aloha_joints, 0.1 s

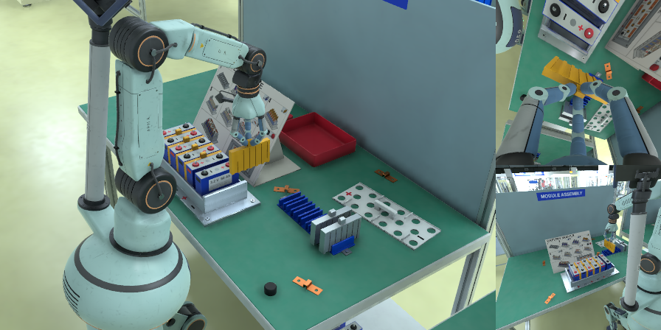R joints -9 -14 122 -2 61 10, 301 43 244, 1 -1 -100, 100 0 1, 9, tips 0 -12 144, 11 6 144, -11 6 144. Torso joints 206. Base. Camera -502 -1191 1153, 45 70 -56, 84 -54 0
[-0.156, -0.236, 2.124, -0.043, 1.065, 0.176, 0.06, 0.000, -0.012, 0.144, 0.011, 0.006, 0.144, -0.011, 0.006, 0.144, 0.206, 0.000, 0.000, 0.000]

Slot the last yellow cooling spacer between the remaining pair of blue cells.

[-0.331, -0.278, 2.158, -0.065, 1.082, 0.358, 0.00, 0.000, -0.005, 0.141, -0.002, 0.001, 0.137, 0.002, 0.001, 0.137, 0.206, 0.000, 0.000, 0.000]
